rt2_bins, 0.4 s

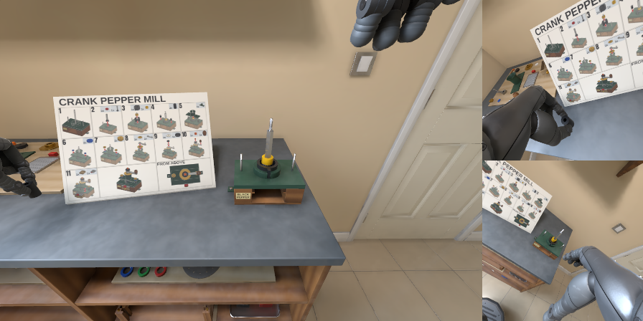R 304 -88 385, -3 0 -100, 100 0 -3, 96, tips 15 -12 123, 21 106 124, 4 106 125, -13 107 122, -28 104 102. L 486 423 147, 8 -16 -98, -89 -45 0, 5, tips 15 -32 124, 16 -58 126, 7 -45 63, -11 -43 55, -22 -42 50. Base. Head 0 17. Camera 214 2 367, 86 0 -52, 0 -100 0

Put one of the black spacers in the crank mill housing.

0 128 128 128 128 128 128 0 128 128 128 128 128 128 128 128 128 128 128 128 128 128 128 129 108 148 128 129 107 255 128 128 128 128 128 128 128 128 128 128 128 128 128 128 128 128 128 128 128 128
